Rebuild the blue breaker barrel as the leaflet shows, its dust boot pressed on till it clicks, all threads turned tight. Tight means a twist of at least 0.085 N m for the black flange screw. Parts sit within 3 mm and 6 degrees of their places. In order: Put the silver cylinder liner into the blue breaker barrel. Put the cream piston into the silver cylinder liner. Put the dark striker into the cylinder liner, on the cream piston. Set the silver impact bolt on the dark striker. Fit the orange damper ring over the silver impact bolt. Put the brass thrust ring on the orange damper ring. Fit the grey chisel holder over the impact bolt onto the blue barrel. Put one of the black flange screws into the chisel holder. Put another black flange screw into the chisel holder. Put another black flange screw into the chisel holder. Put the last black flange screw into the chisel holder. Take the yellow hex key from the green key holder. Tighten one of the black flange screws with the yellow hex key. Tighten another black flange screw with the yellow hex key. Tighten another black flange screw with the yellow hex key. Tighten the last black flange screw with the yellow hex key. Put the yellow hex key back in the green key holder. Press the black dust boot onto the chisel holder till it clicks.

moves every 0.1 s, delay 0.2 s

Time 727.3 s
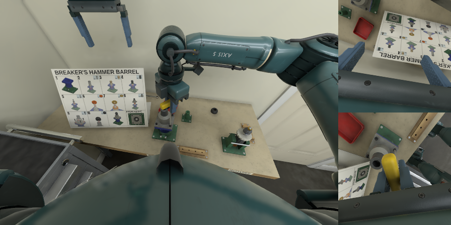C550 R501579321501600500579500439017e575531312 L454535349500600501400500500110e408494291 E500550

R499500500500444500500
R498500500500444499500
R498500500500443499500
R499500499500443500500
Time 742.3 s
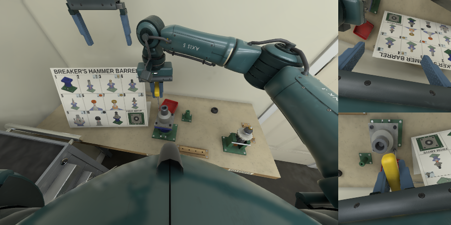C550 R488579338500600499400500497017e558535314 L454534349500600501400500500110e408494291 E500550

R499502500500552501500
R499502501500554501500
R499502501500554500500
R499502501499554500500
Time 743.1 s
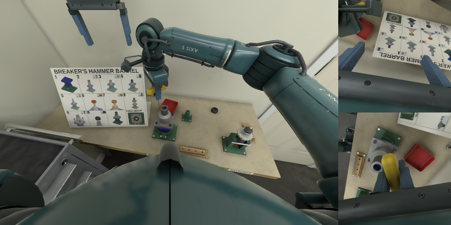C550 R488579339499600500474499597017e558536314 L454534349500600501400500500110e408494291 E500550

R500502501500554500500
R501502501500554500500
R501502501500554500500
R501502500500555501500
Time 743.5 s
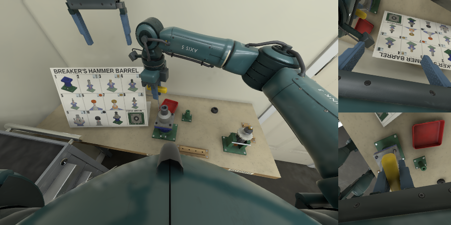C550 R488579339500600501558500582017e557536314 L454534349500600501400500500110e408493291 E500550

R501502500500554500500
R501502500499554500500
R501502500499554500500
R501502499500554501500
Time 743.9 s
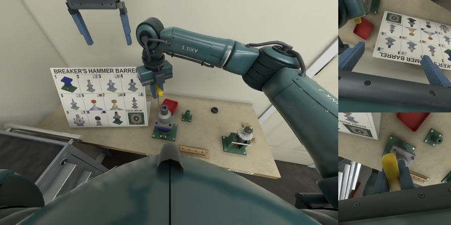C550 R488579339500600501596500527017e557536314 L454534349500600501400500500110e408493291 E500550

R501502499500555501500
R501502499499555501500
R501502499499554501500e500505501
R501502499499554501500
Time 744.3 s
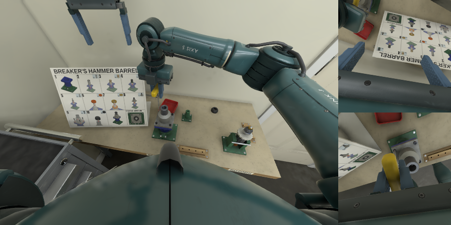C550 R489579339500600501588500452017e558536314 L454534349500600501400500500110e408493291 E500550

R500502498500554500500
R500501498500551500500
R500498499500533500500
R500494500499509501500
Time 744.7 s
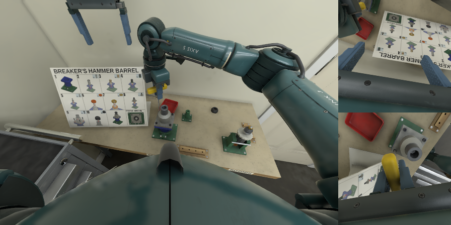C550 R489579339501600500529500404017e558537314 L454534349500600501400500500110e408493291 E500550

R500493500499480500500
R499496500500457500500
R499500501500446500500
R499501502500443500500
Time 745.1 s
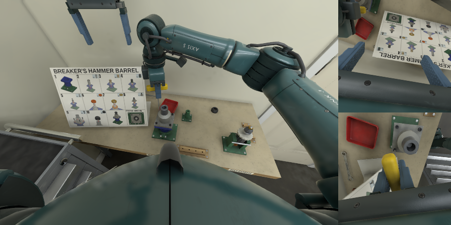C550 R489577339500600499530499405017e558536314 L454534349500600501400500500110e408493291 E500550

R499500501500444500500
R499500500500444499500
R499500500500444499500
R499500500500443500500
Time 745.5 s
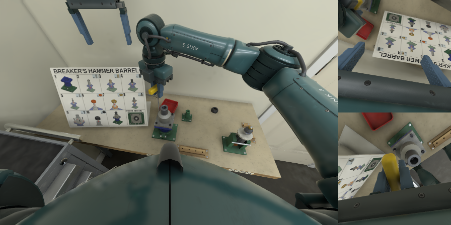C550 R489577339500600500590500456017e558536314 L454534349500600501400500500110e408493291 E500550

R498499500500443500500
R499499500500444500500
R499500500500444500500
R499500499500444500500
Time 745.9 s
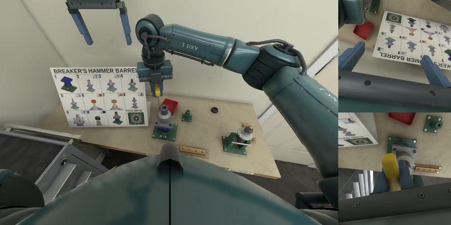C550 R488577339500600500589500545017e557535314 L454534349500600501400500500110e408493291 E500550

R499500499500443500500
R500500499500443499500
R500500499500444499500e500503500
R500500498500444500500
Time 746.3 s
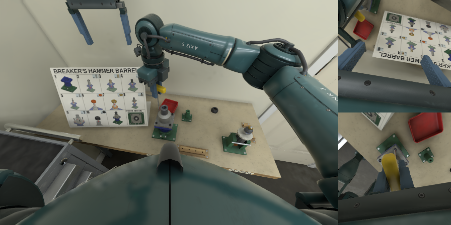C550 R488577339499600500538500593017e557535314 L454534349500600501400500500110e408493291 E500550

R500500498500443500500
R501500499500444499500
R501500499500444499500
R501500499499443499500
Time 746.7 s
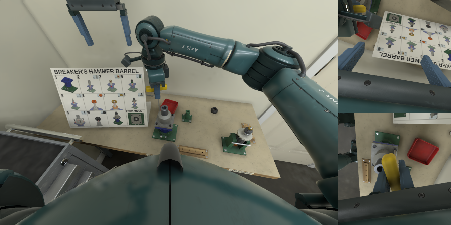C550 R488578338499600500459499591017e558536314 L454534349500600501400500500110e408494291 E500550

R501500499499443500500
R501500500500444500500
R501500500500444500500
R501500500500443499500
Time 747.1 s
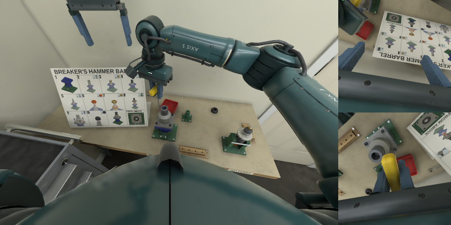C550 R488578338499600499405499532017e558536314 L454534349500600501400500500110e408494291 E500550

R502500501500443499500
R501500501500448500500
R501499500500466500500
hold
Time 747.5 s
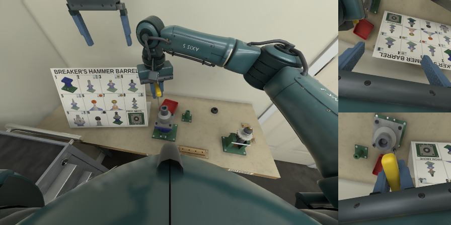C550 R489578338500600499411500454017e558535314 L454534349500600501400500500110e408494291 E500550

hold
R500500500500500500500
hold
R500501500
R500504500
R500508501500504500500
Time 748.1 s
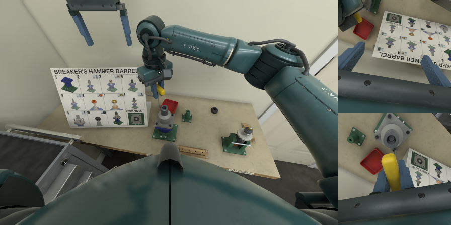C550 R489578338500600499423499437017e559535314 L454534349500600501400500500110e408494291 E500550

R500506500500523500500e500506500
R499503499500543500500e500507500
R499502499500554500500
R499502500500556500500
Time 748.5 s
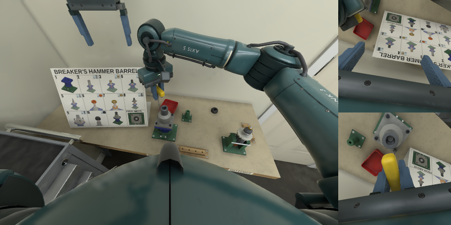C550 R489579338500600500411500454017e558536314 L454534349500600501400500500110e408494291 E500550

R499502500500557501500
R499502500500557501500
R499502501500558500500
R499502501500558500500
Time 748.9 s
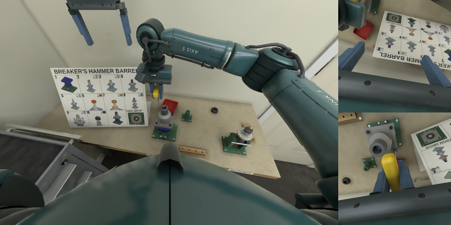C550 R488579338499600500405499532017e558537314 L454534349500600501400500500110e408494291 E500550

R499502501500557500500
R500502501500556500500
R500502501500556500500
R500502501500557500500
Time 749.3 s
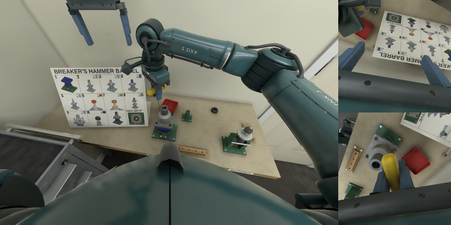C550 R488579339500600500460500591017e557537314 L454534349500600501400500500110e408494291 E500550

R500502501500557500500
R501502501500557500500
R501502501500557500500
R501502501500557500500
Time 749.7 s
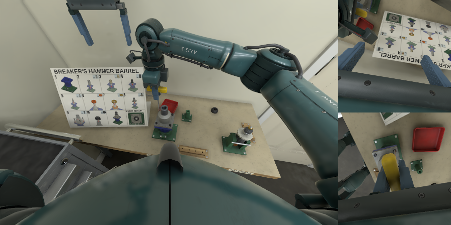C550 R488580339500600500538500592017e557538314 L454534349500600501400500500110e408494291 E500550

R501502501500557500500
R501502500500557500500
R502502500500557500500
R502502500500557500500
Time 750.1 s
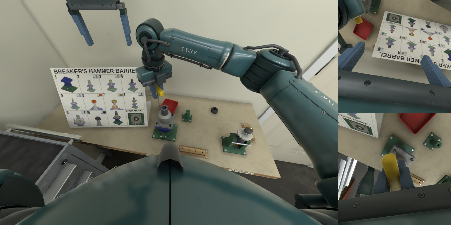C550 R488580340500600500594500535017e557538314 L454534349500600501400500500110e408494291 E500550

R502502500500557500500
R501502499500557500500
R501502499500557500500
R501502499500557501500
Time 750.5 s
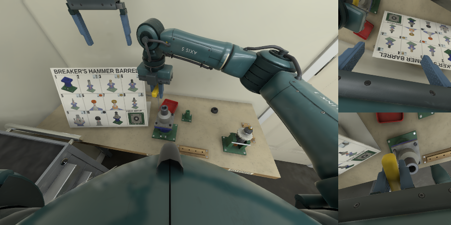C550 R489580340501600500584500446017e557538314 L454534349500600501400500500110e408494291 E500550

R501502498500557501500
R501501498500553500500
R500498499500534500500
R500494500499510500500e500492501
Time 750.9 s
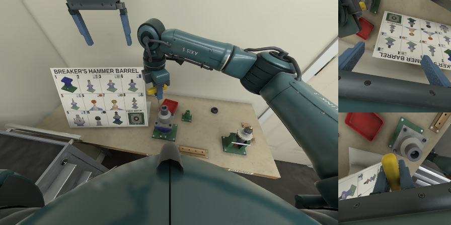C550 R489580339500600500521500402017e558539314 L454534349500600501400500500110e408494291 E500550

R500493501499480500500e499488500
R500496501500457500500e501491500
R499500501500446500500
R499500501500444500500
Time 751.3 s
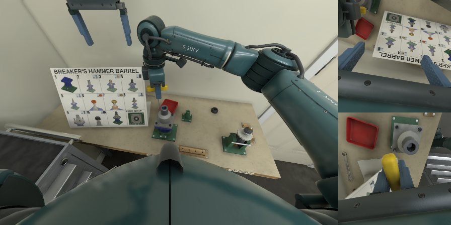C550 R489578339500600499530499404017e558536314 L454534349500600501400500500110e408493291 E500550

R499500501500443499500
R499500501500443499500
R498500500500444500500
R498500500500444500500
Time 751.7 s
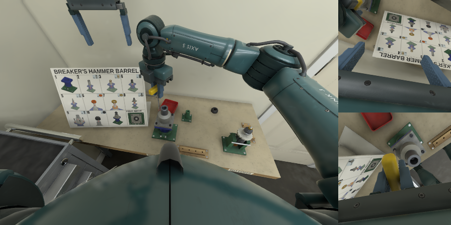C550 R489578339501600500590499456017e557535314 L454534349500600501400500500110e408494291 E500550

R499500500500443500500
R499500500500443500500
R499500499500444500500
R499500499500444499500
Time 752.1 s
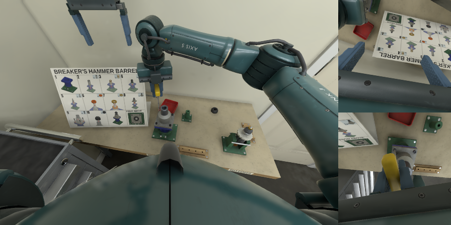C550 R488578339500600500594500535017e558535314 L454534349500600501400500500110e408494291 E500550

R499500499500444499500
R499499499499443499500
R500499498499443500500
R500500498500444500500
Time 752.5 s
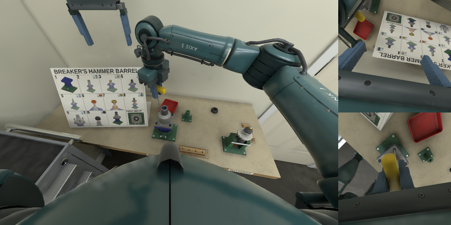C550 R488578339500600500529500596017e557535314 L454534349500600501400500500110e408494291 E500550

R500500499500444500500
R501500499500443499500
R501500499499443499500e499504500
R501500499499443500500
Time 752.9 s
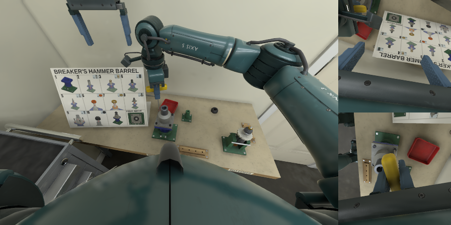C550 R488578338500600500450500587017e558534314 L454534349500600501400500500110e408494291 E500550

R501500499499444500500
R502499499500444500500
R502500499500443499500
R501500500500443499500
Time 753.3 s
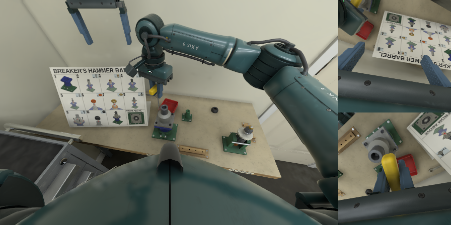C550 R488577338499600499403500524017e558535314 L454533349500600501400500500110e408493291 E500550

R501500501500444500500
R501500501500447500500
R501500500500466500500
R500500500500487499500
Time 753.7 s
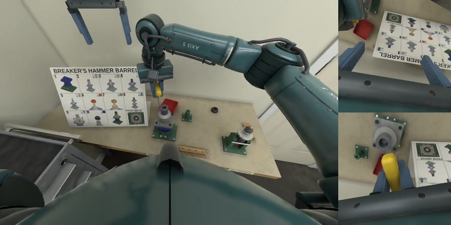C550 R489577338500600499411499454017e559535314 L454533349500600501400500500110e408493291 E500550

hold
R500500500500500500500
R500501500
R500504500
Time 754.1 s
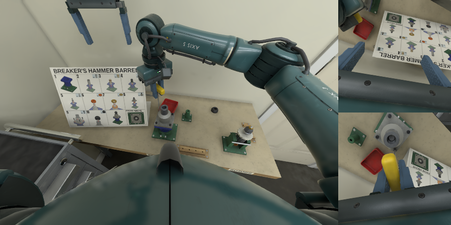C550 R489577338500600500422500437017e558534314 L454533349500600501400500500110e408493291 E500550

R500508500500504500500
R500506499500523500500
R499502499500543501500
R499502500500554501500
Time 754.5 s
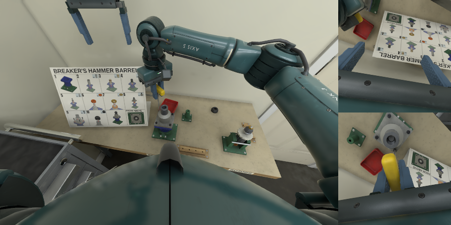C550 R489579338500600500415500448017e558535314 L454533349500600501400500500110e408493291 E500550

R499502500499557501500
R498502500500557501500
R498502500500557500500
R498502501500557500500
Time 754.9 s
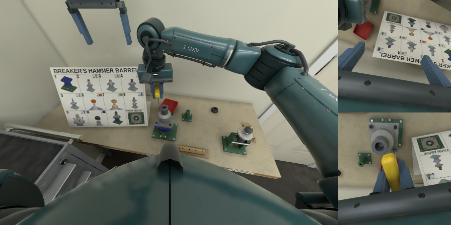C550 R488579338499600500403499523017e559535314 L454533349500600501400500500110e408493291 E500550

R499502501500557501500
R499502501500558501500
R500502501500557501500
R500502501500557500500
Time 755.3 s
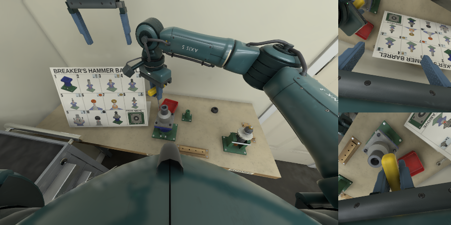C550 R488579338499600500451499587017e558535314 L454533349500600501400500500110e408493291 E500550

R500502502500557500500
R500502502500557500500
R501502501500557500500e499506501
R501502501500558500500
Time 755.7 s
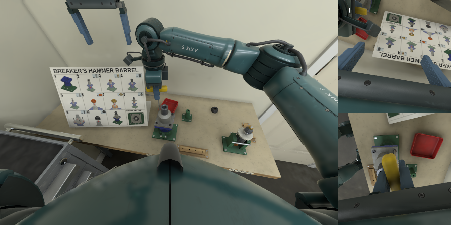C550 R488579339500600500529500596017e558535314 L454533349500600501400500500110e408493291 E500550

R501502501500557501500
R501502501500557500500
R501502500500557500500
R501502500500558500500
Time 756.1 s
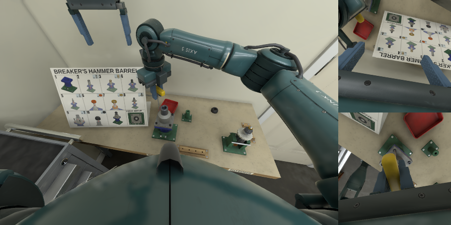C550 R488580339500600501585500553017e557537314 L454534349500600501400500500110e408494291 E500550

R502502500500557501500
R502502500500557501500
R501502499500557500500
R501502499500557500500
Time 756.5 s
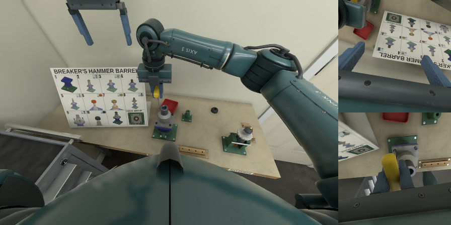C550 R489580340500600501593500464017e558538314 L454534349500600501400500500110e408494291 E500550

R501502499500557500500
R501502499499557501500
R501501499499553501500
R500498499500534500500
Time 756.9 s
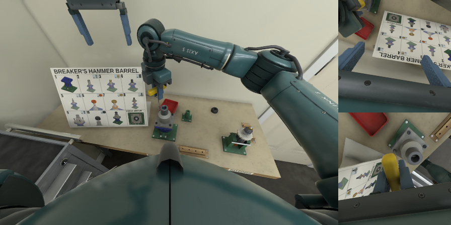C550 R489580339500600500538500408017e558539314 L454534349500600501400500500110e408494291 E500550

R500494499500510500500
R500493500500480500500
R500497501499457500500
R499500502500446499500
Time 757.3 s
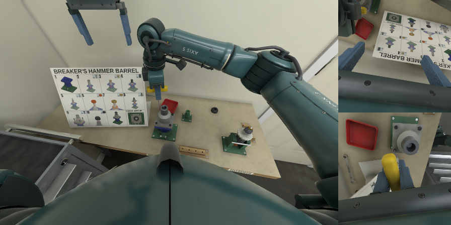C550 R489578339500600500521500402017e558538314 L454534349500600501400500500110e408494291 E500550

R499500501500444500500
R499499501500444500500
R499500501500443500500
R498500501500443500500
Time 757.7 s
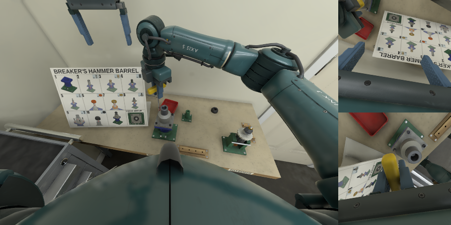C550 R489578339500600500584500446017e558537314 L454534349500600501400500500110e408494291 E500550

R498500500500444500500
R499500500500444500500
R499500499500443500500
R499500499500443500500
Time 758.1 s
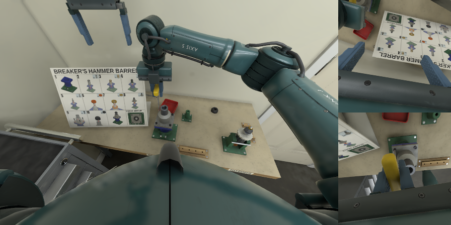C550 R488578339500600500597500524017e557536314 L454534349500600501400500500110e408494291 E500550

R499500499500443500500
R499500499500444499500
R499500499500444499500
R500500499500444500500
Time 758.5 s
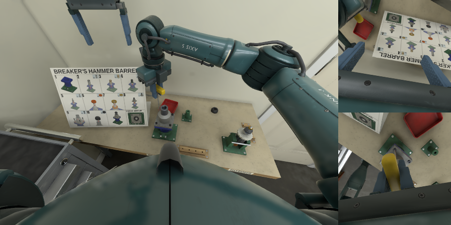C550 R488578339499600500557500582017e557536314 L454534349500600501400500500110e408494291 E500550

R500500498500443500500
R500500498500444500500
R500499499500443500500
R501499499500444500500e499503501
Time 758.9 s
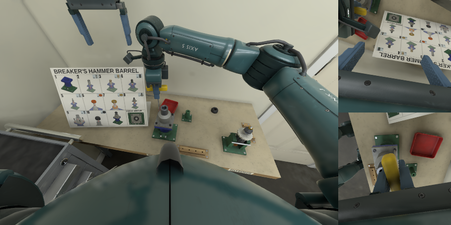C550 R488578338499600500469500595017e558535314 L454534349500600501400500500110e408494291 E500550

R502500499500443499500
R502501499500443499500
R501500500500444499500
R501499500500444500500
